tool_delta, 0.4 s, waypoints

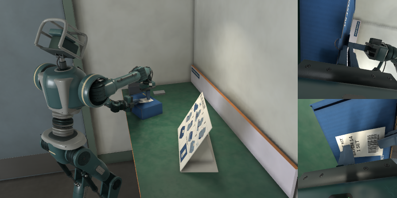R -52 846 1849, 1 100 -1, -87 0 -50, 0. L -125 844 1800, 70 16 70, 15 -99 8, 5. Base. Camera 944, -2 42 91, 100 6 0

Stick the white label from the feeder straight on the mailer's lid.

R500500505500500500501 L501504496500500500510
